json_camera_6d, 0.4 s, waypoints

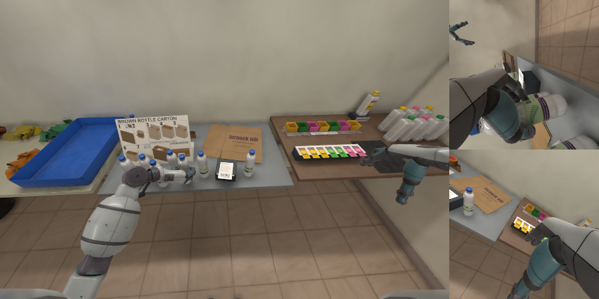R 506 93 479, 0 75 66, 0 -66 75, 119, tips 21 -14 152, 30 130 154, 6 130 155. L -205 109 793, 18 -20 96, -97 -19 14, 43, tips 22 -20 153, 34 -85 155, 9 -82 155. Base. Head 0 46. Camera 1531, 0 -70 -72
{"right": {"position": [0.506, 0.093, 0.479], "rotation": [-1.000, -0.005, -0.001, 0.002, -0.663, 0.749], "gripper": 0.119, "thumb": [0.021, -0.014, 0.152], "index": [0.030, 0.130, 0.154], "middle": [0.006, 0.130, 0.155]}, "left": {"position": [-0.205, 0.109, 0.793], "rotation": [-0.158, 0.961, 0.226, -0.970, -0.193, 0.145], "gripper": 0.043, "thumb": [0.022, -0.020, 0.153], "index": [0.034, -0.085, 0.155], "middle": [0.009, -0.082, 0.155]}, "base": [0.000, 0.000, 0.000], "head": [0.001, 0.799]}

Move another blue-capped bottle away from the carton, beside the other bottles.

{"right": {"position": [0.506, 0.093, 0.478], "rotation": [-1.000, -0.005, -0.002, 0.002, -0.664, 0.748], "gripper": 0.119, "thumb": [0.021, -0.014, 0.152], "index": [0.030, 0.130, 0.154], "middle": [0.006, 0.130, 0.155]}, "left": {"position": [-0.205, 0.107, 0.792], "rotation": [-0.158, 0.961, 0.226, -0.971, -0.193, 0.141], "gripper": 0.029, "thumb": [0.022, -0.052, 0.146], "index": [0.031, -0.068, 0.151], "middle": [0.008, -0.067, 0.149]}, "base": [0.001, -0.001, -0.001], "head": [0.004, 0.800]}
